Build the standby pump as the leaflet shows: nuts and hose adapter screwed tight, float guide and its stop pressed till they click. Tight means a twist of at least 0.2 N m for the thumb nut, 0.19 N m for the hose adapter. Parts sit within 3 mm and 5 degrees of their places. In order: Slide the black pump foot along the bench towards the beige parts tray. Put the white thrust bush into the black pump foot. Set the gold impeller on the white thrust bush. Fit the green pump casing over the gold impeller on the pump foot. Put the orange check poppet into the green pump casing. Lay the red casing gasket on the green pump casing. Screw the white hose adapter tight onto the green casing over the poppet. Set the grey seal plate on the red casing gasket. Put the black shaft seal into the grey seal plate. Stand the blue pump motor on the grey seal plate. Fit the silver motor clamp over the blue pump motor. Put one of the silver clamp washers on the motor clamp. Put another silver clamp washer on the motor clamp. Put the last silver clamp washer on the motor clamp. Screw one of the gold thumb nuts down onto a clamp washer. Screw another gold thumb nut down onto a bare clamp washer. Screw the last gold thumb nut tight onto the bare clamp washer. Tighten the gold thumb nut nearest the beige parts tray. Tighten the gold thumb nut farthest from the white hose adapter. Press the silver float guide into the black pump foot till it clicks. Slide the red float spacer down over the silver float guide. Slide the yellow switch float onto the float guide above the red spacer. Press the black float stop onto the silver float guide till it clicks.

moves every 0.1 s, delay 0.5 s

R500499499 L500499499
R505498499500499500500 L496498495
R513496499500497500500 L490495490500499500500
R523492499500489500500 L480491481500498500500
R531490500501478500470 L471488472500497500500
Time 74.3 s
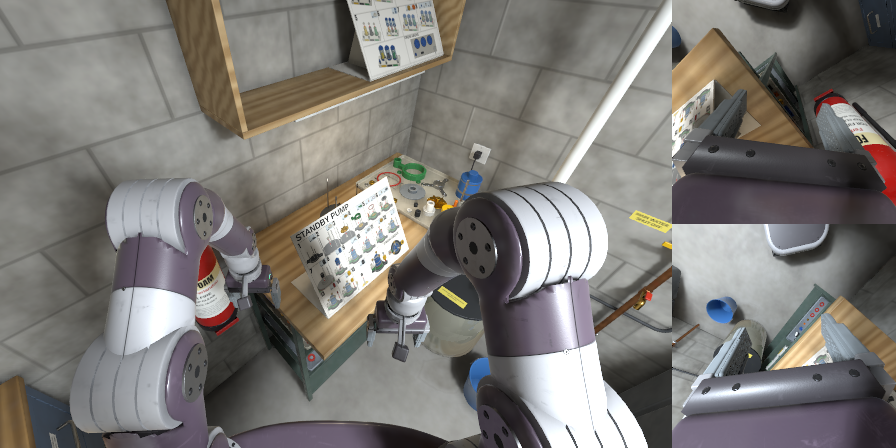C544 R534666322501600499400501502094e541547291 L451671352500600501400500502094e452558310

R534489500501470499500 L466485465499496500500
R534489499501466499500 L464484461499496500500
R532490499500465499500 L466483458499496500500
R530491500500465498500 L469483456499496501500
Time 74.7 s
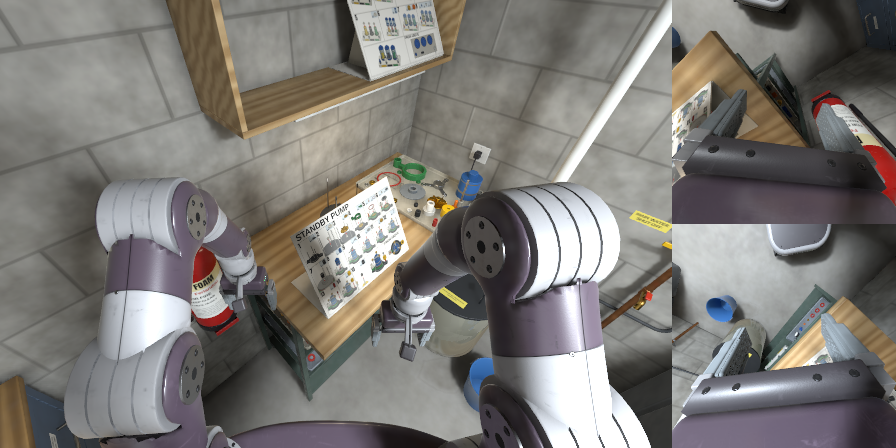C544 R540664322500600499400500494094e544545289 L446669348500600501400500501094e450555307

R529491500500465498500 L473483454499495501500
R530491500500464499500 L478482451499495501500
R531491499500464499500 L482481449499495501500
R532490499501465499500 L484482448499495501500
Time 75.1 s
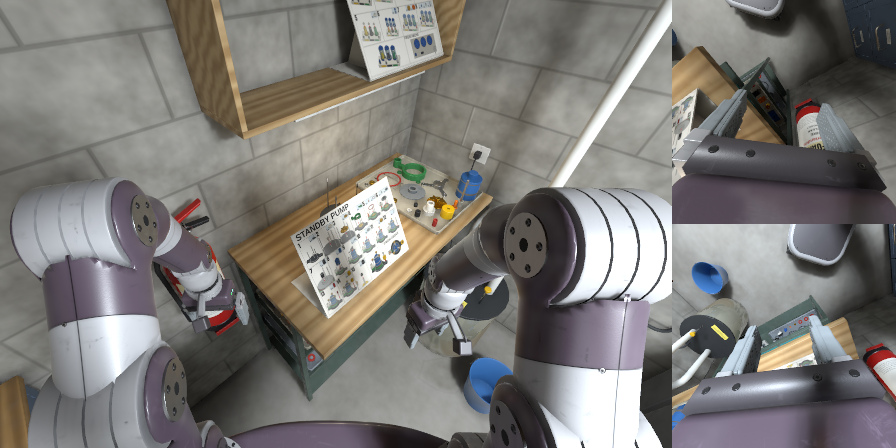C544 R554660323499600500414499448064e551543286 L431663333501600501400501495094e443548294

R534489500501467499500 L483484448499495501500
R537489500500469499500 L480487448499494500500
R533491500500478498500 L477492451498493500500
R524493501500490498500 L475497455498493501500
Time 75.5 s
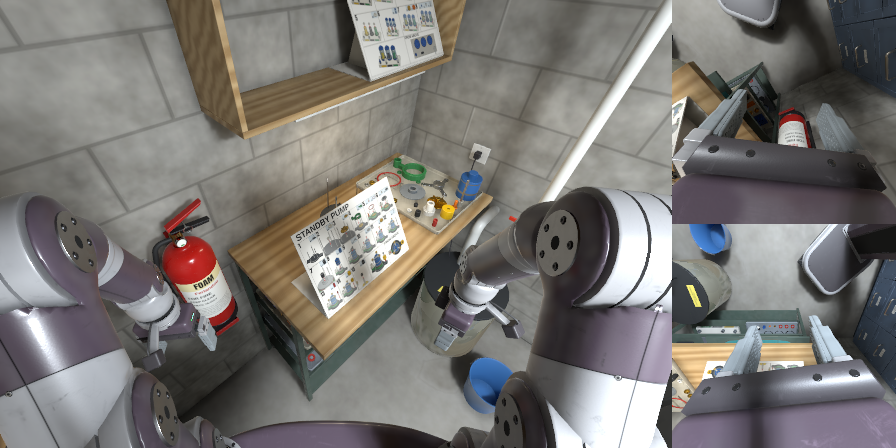C544 R566656323499600500453499412064e556542284 L421655312501600501401501488094e442541277

R513495501500497499500 L478500464498494501500
R505498500 L485500474498495501500
L492500485
L497499493
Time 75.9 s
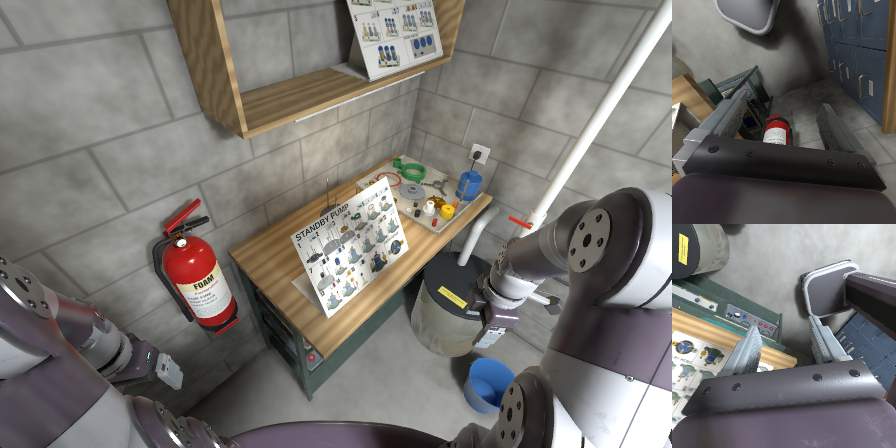C544 R580652323499600500494500400064e561542282 L411650291501600502402501479094e446538265

hold
hold
R500499500 L500500500
B501498502
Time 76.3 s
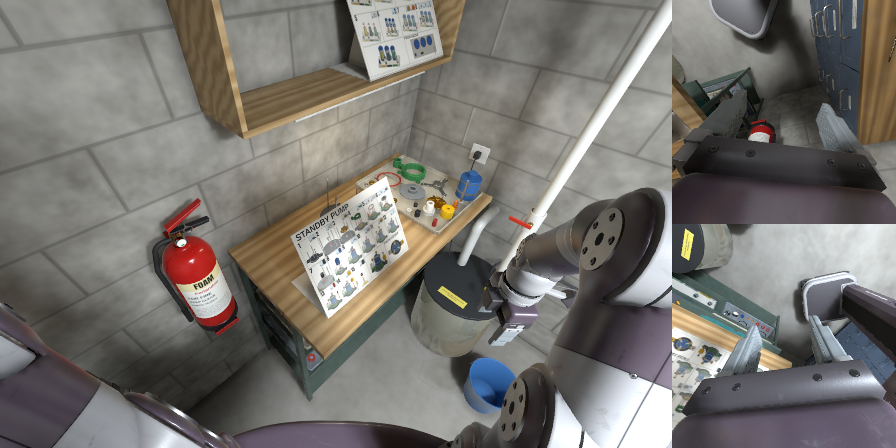C544 R584651323500600500496500400064e562542282 L405650279500600501404500472094e445538262

B505494506
B511489512
L502499502500500500500 B516483519
L503499503 B521478525
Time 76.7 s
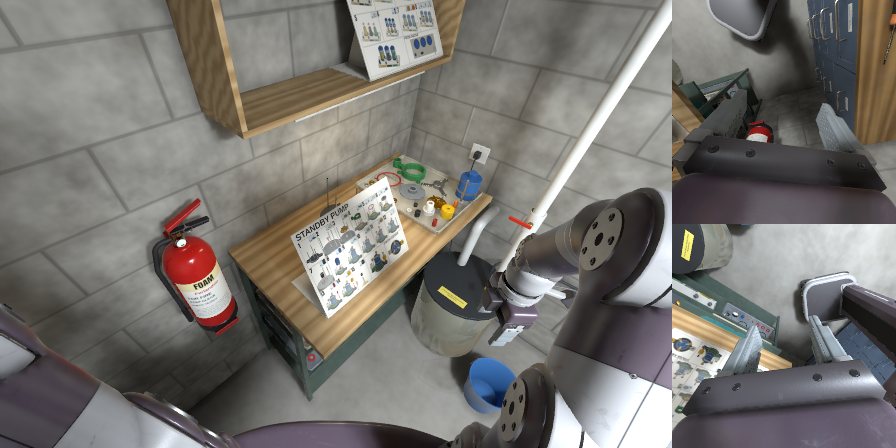C544 R584651323500600500496500400064e562542282 L405650279500600500404500472094e445538262

B527472530
B532468536
B535464541
B539460545
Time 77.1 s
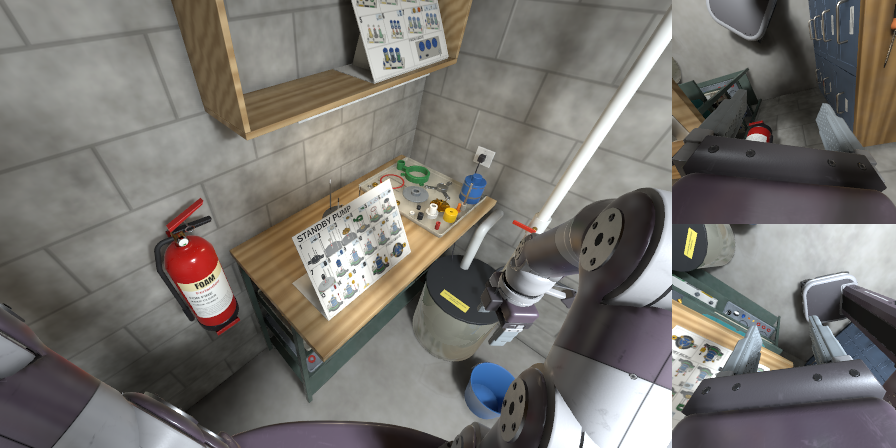C544 R584650324500600501496501400064e563542283 L405650279500600500404500472094e446538263

B543457548
B546454551
B548452554
B549451556
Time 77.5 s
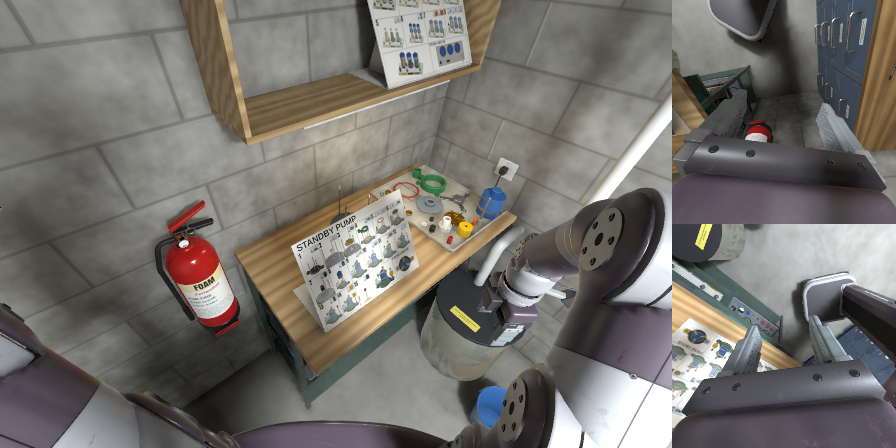C544 R584650324500600500496500400064e562542283 L405650279500600500404500472094e445538263

B550450557
B551450557
B550450557
B549451556
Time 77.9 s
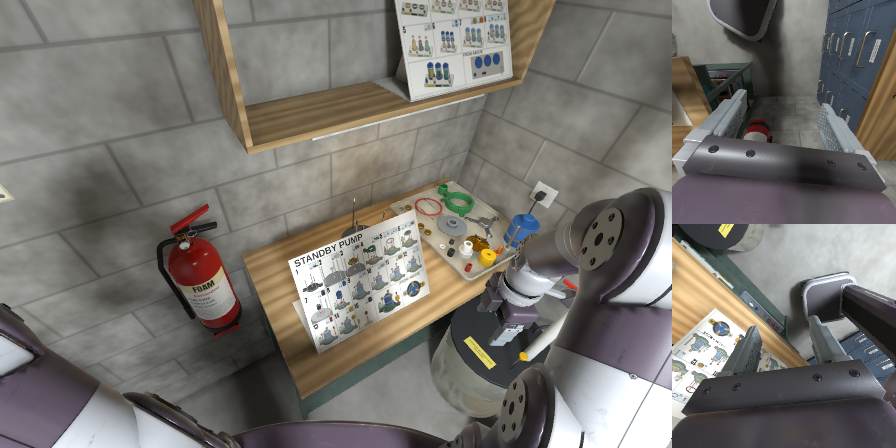C544 R584650324500600500496500400064e562542283 L405650279500600500404500472094e445538263

B548453554
B546455551
B542457548
B539460545
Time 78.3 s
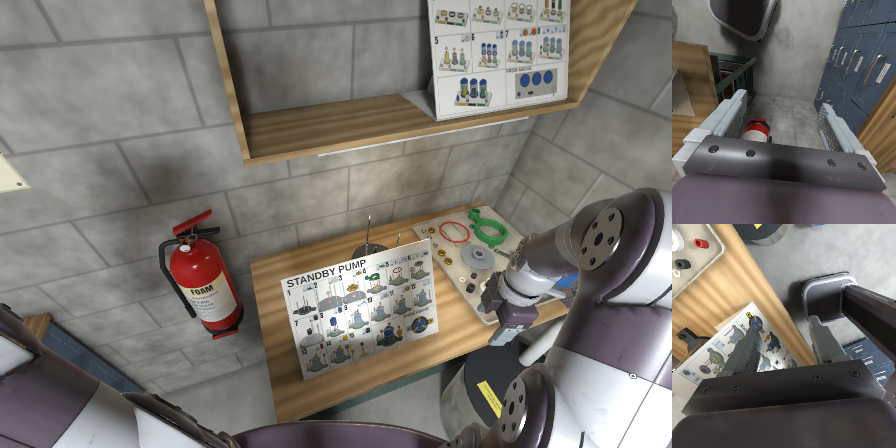C544 R584651324500600500496500400064e562542282 L405650279500600500404500472094e444538263

B535464540
B531469535
B526473530
B521478525
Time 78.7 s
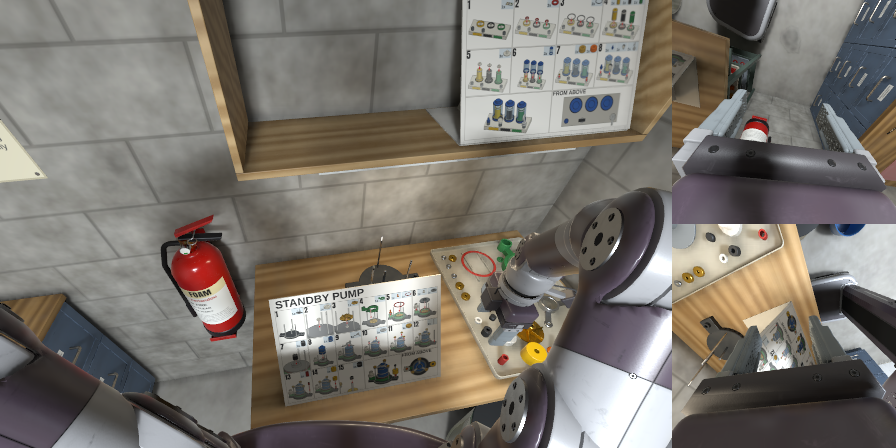C544 R583651323500600500496500400064e561542282 L404650278500600500404500472094e444538262

B516483519
B510489512
B505495505
hold
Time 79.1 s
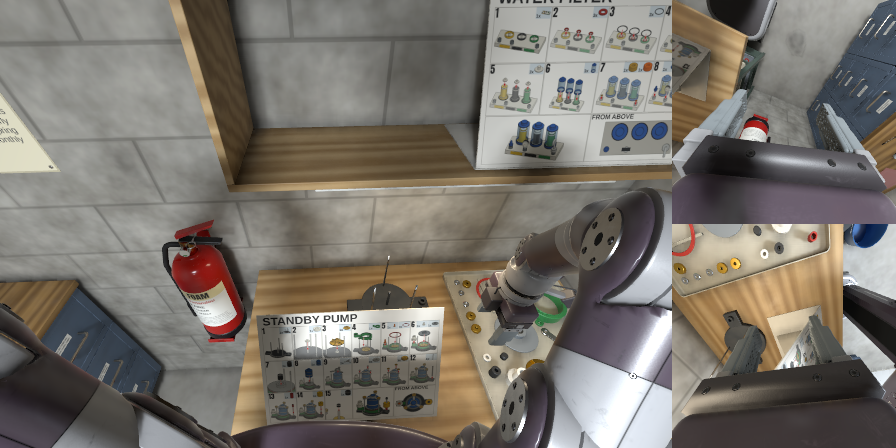C544 R583651323500600500496500400064e561542281 L404650278500600500404500472094e444538262

hold
hold
hold
hold
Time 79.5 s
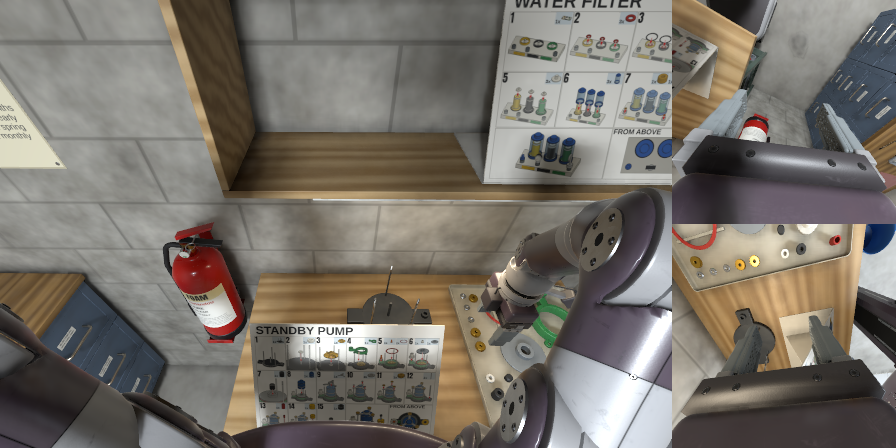C544 R583651323500600500496500400064e561542281 L404650278500600500404500472094e444538261

R501501500 L501500500
R500506500e500506500 L500506500e500506500
R500514499e500515500 L500515499e500515500
R500521499e500521500 L500521499e499521500
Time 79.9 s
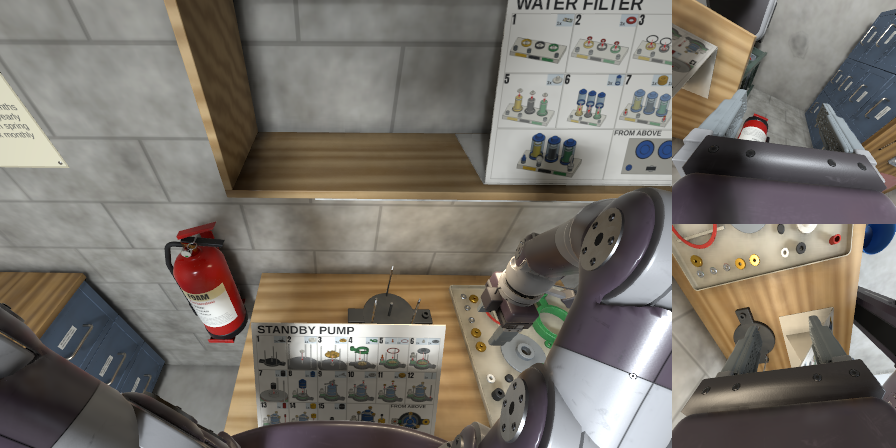C544 R584650324500600500496500400064e562542282 L405650279500600500404500472094e445538263

R500524500e501522502 L500524500e497522501
R500524500e501522502 L500524500e496522501
R500520500e500521500 L500520500e500521500
R500513500e498518496 L500513499e506519497
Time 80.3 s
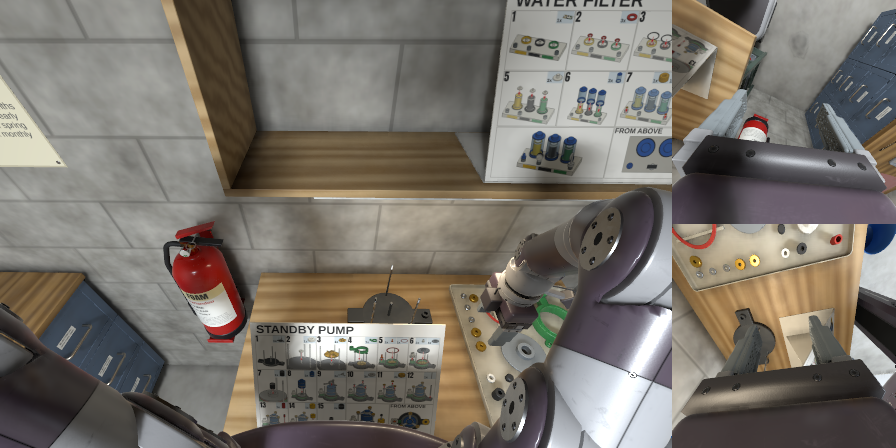C544 R584651323500600500496500400064e562542282 L405650279500600500404500472094e444538263

L500505499
hold
hold
hold
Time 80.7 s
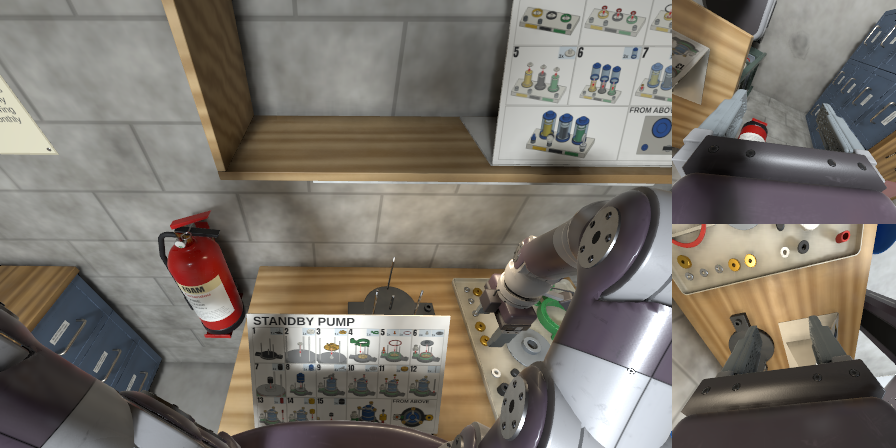C544 R584652323500600500496500400064e563543283 L405651279500600500404500472094e443539263

hold
R495499505
R488497511
R478496519
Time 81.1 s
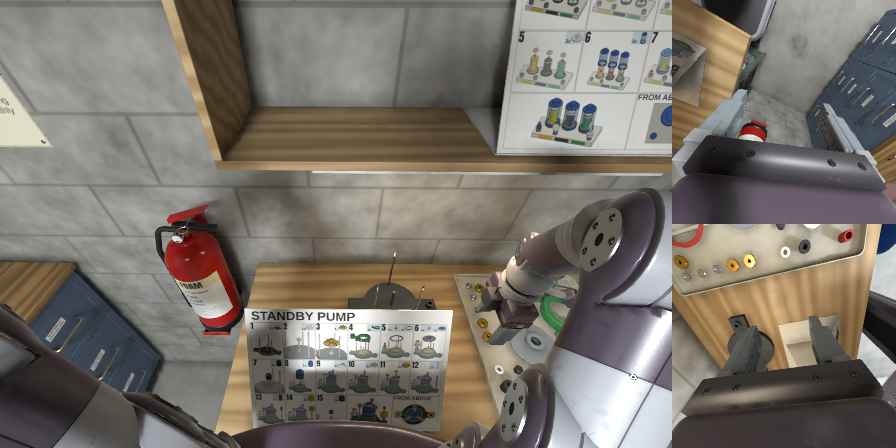C544 R584650324500600500496500400064e562542282 L405650279500600500404500472094e445538262

R470496526
R463497528
R458499528
R455502525500499501500
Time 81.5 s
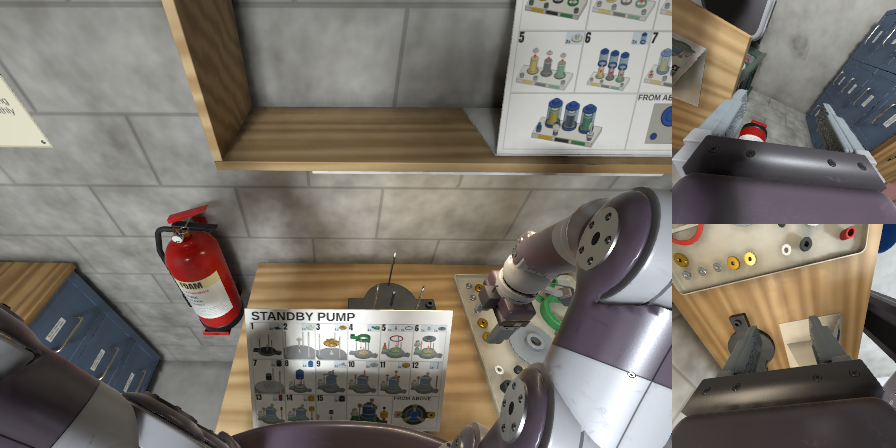C544 R581650326500600500496500400064e561542283 L405650279500600500404500472094e444538262

R454506522
R453509519
R453512516
R454515514501499502500
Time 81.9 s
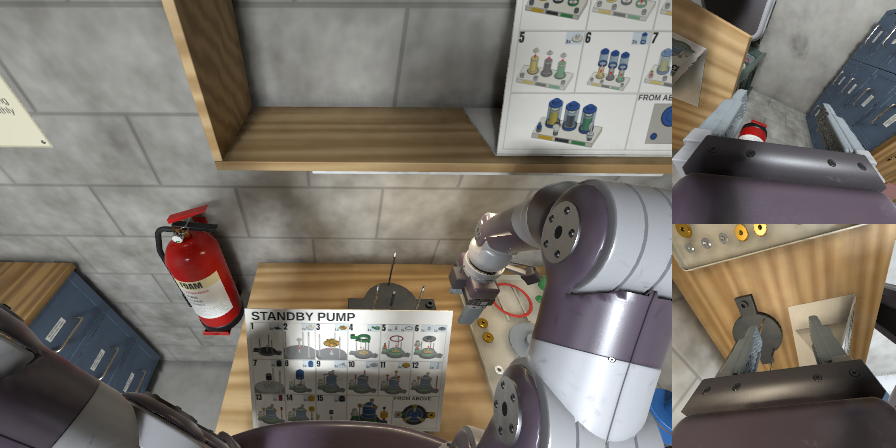C544 R567649338501600500496500400064e556544289 L405650279500600500404500472094e445538262

R454517514
R455521513
R458525513
R463529515501499501500
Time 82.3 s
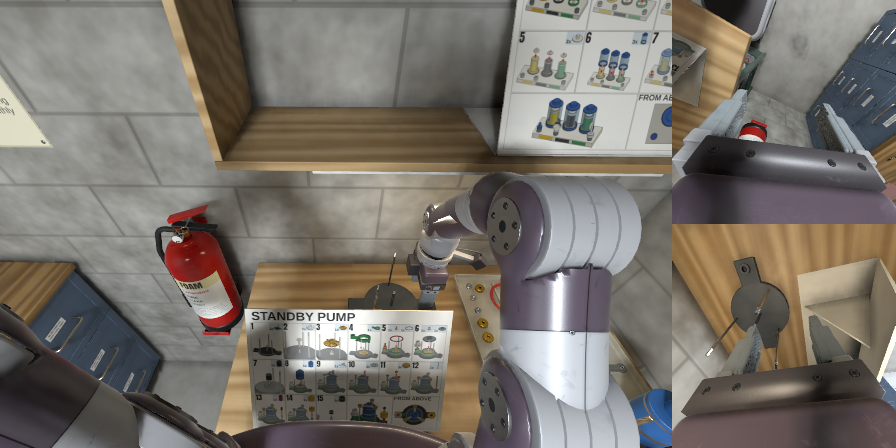C544 R547653346501600499497499400064e548548297 L405650279500600500404500472094e445538262

R468533517
R476535517
R485534517
R492527513
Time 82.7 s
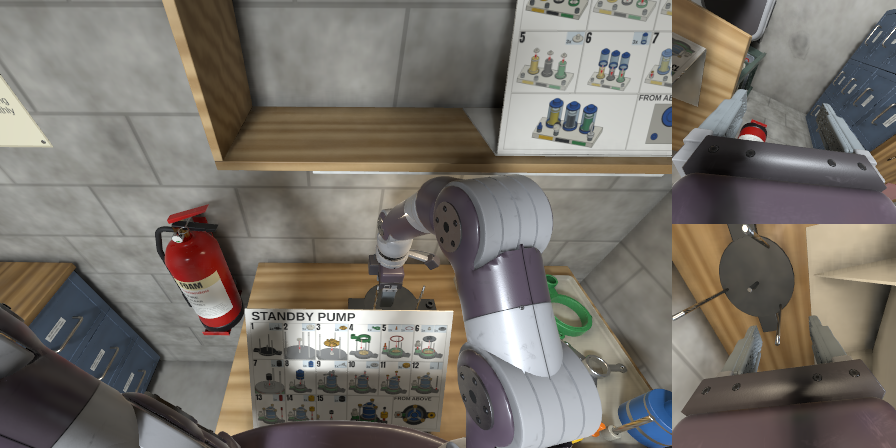C544 R528662353501600500498500400064e538555306 L405650279500600500404500472094e445538262

R497518508
R500508503
hold
hold
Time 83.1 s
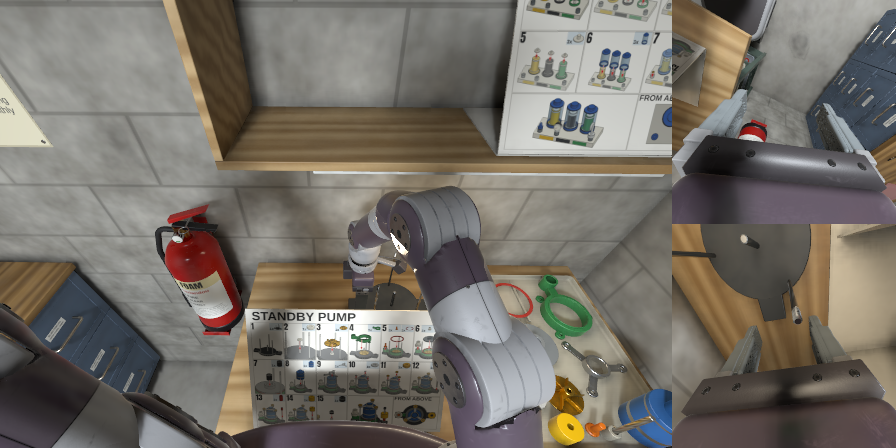C544 R517677360501600499499499400064e530568316 L405650278500600500404500472094e445538262

R501499499500500500500
hold
hold
hold
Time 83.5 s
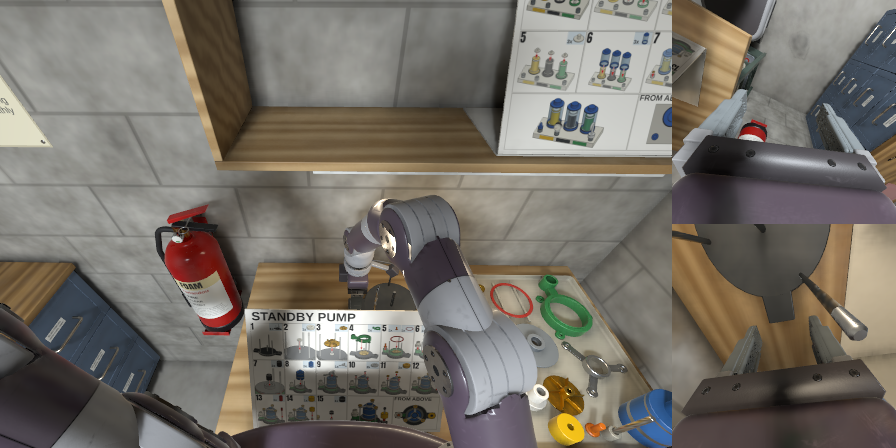C544 R516682362500600500499500400064e529572319 L405650278500600500404500472094e445538262

hold
hold
R502499498
hold
R501499499
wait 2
R501505501
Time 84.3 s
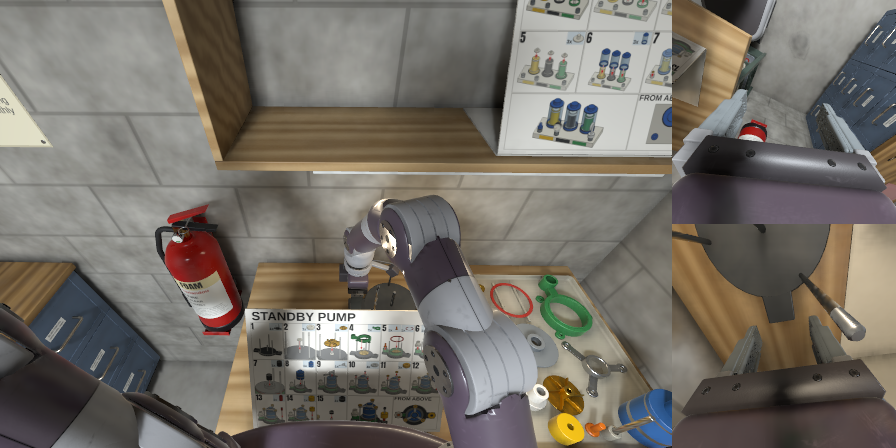C544 R516682362500600500499500400064e530572319 L405650279500600500404500472094e445538262

R502512503500501500500
R502519502
R501525501
R501527499
R501526499
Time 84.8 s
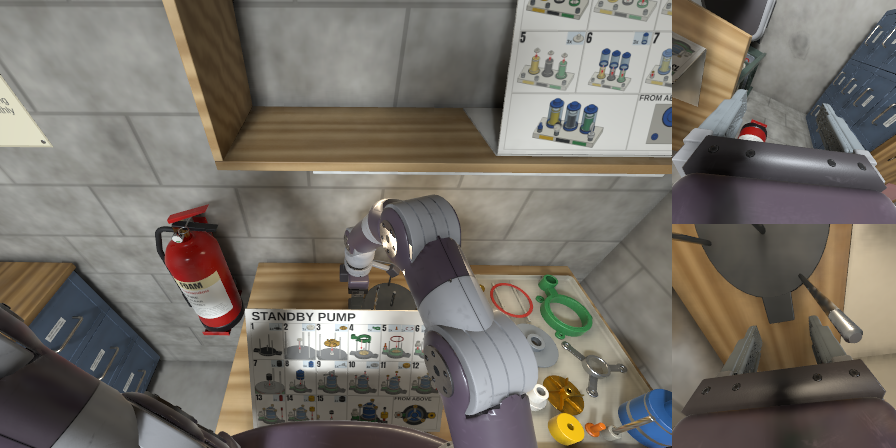C544 R516682363500600500499500400064e529573319 L405650279500600500404500472094e445538262

R501521499
R501514499
R501507499
hold
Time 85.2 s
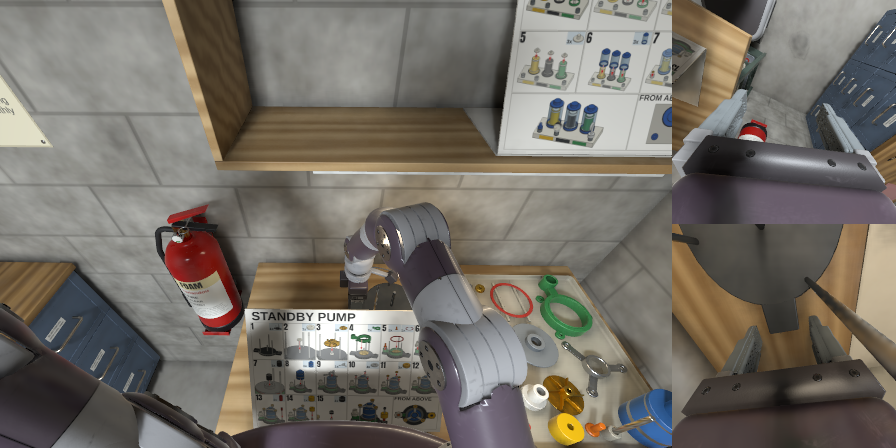C544 R517693363500600499498499400064e529580323 L405650278500600500404500472094e445538262

hold
R500498499500500500460
R500499499500500500460
R501500497500500500460
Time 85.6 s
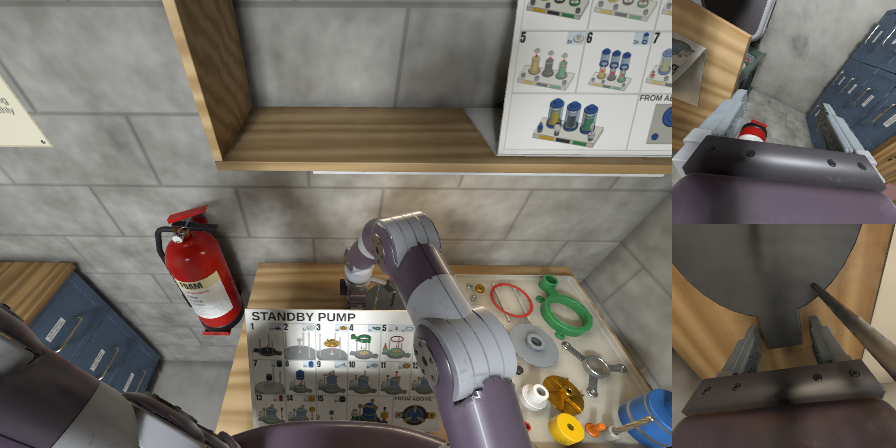C544 R517700363500600500498500400064e528586325 L405650278500600500404500472094e445538262

R501499498500500500490
R501499498500501500490
R501499498500501500490
hold
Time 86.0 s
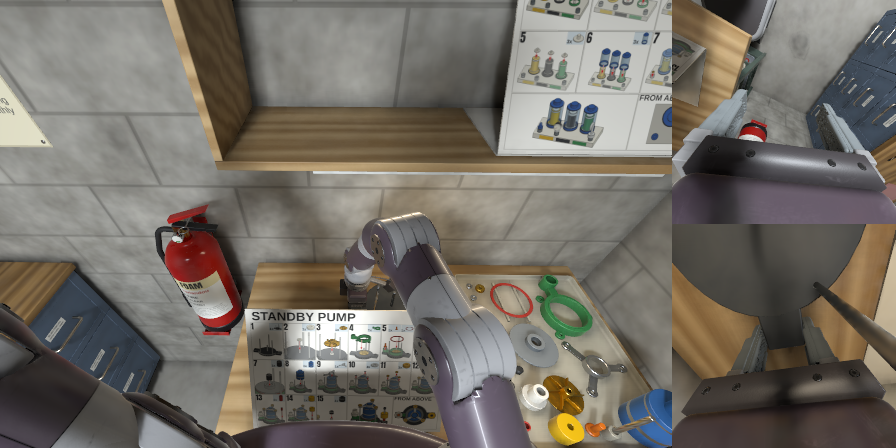C544 R517700364500600500498500400048e528586325 L405650278500600500404500472094e445538262

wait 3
R500499505500506501500
R499499513500512501500
R498499523501517501500
R498499528501518500500
R499499530501518500500
R501499529502518501500
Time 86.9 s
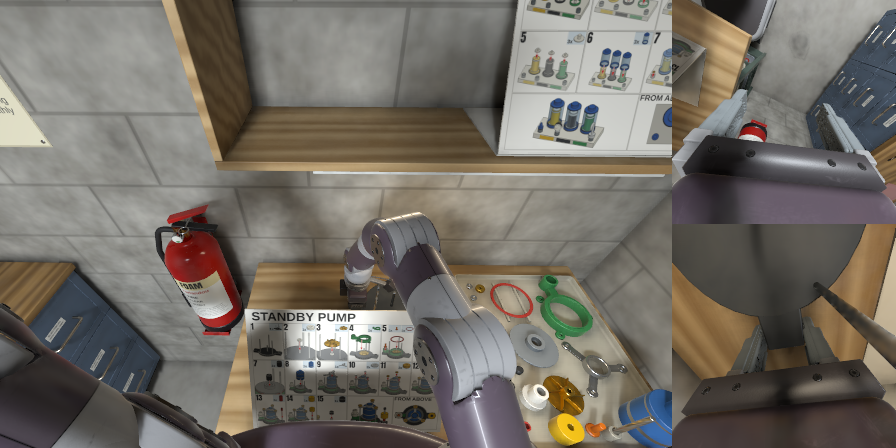C544 R517700364500600499497499400048e528586326 L405650278500600500404500472094e445538262

R503499529502517501500
R505498529501517501500
R509498528501517500500
R514498525502517500500
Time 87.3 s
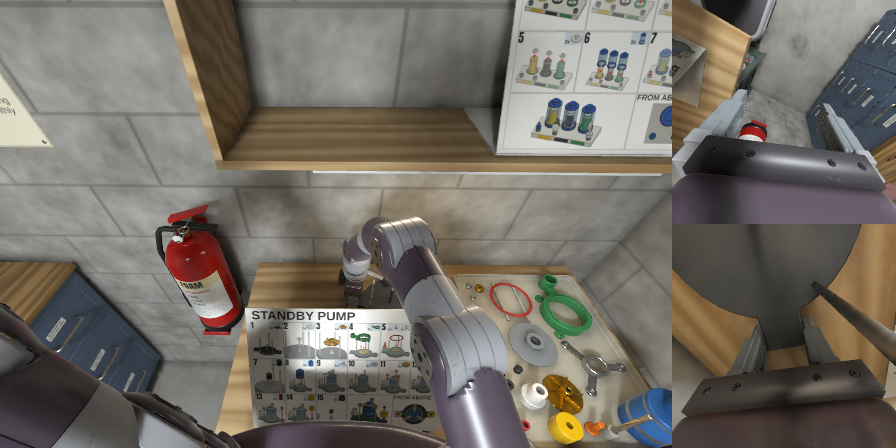C544 R516700373501600498475498403048e528592329 L405650279500600500404500472094e445538263

R520498519502515501500
R525498512501514500500
R529499505500513500500
R532499500500512499500
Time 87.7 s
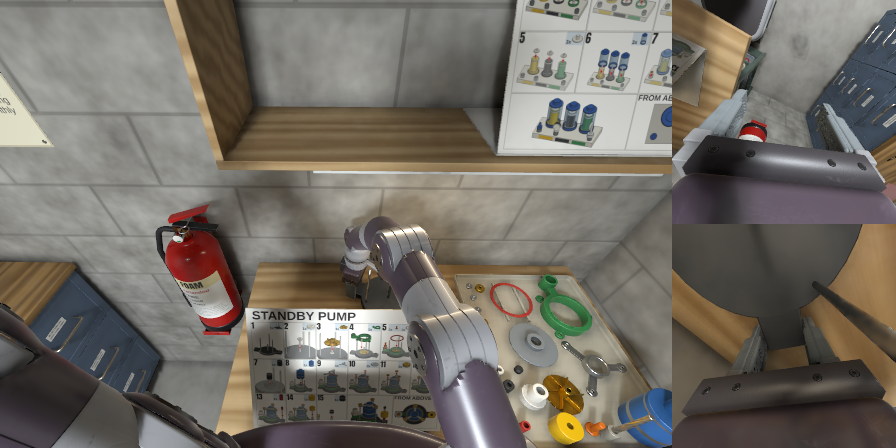C544 R518700383501600498454499411049e531599332 L405650279500600500404500472094e445538262

R534499497499512499500
R534499495499511499500
R534499495500511498500
R533500495499511497500
